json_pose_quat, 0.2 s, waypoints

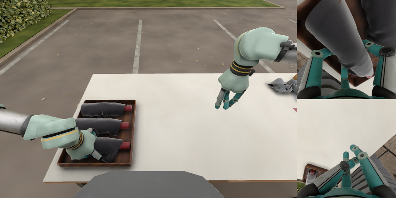R 492 -294 990, 0 0 -100, -100 -1 0, 30, tips 0 34 130, 13 13 155, -16 8 156. L 358 229 853, 25 0 -97, 97 0 25, 52, tips 0 51 146, 17 -19 144, -17 -20 144. Base. Head 0 45. Camera 108 0 1397, 70 0 -71, 0 -100 0
{"right": {"position": [0.492, -0.294, 0.990], "rotation": [0.001, -0.711, 0.704, -0.002], "gripper": 0.030, "thumb": [0.000, 0.034, 0.130], "index": [0.013, 0.013, 0.155], "middle": [-0.016, 0.008, 0.156]}, "left": {"position": [0.358, 0.229, 0.853], "rotation": [0.087, 0.701, 0.702, 0.087], "gripper": 0.052, "thumb": [0.000, 0.051, 0.146], "index": [0.017, -0.019, 0.144], "middle": [-0.017, -0.020, 0.144]}, "base": [0.000, 0.000, 0.000], "head": [0.002, 0.784]}

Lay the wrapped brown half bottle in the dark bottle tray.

{"left": {"position": [0.355, 0.230, 0.854], "rotation": [0.088, 0.701, 0.702, 0.088], "gripper": 0.037, "thumb": [0.000, 0.030, 0.143], "index": [0.012, -0.007, 0.140], "middle": [-0.011, -0.006, 0.139]}, "head": [0.003, 0.784]}
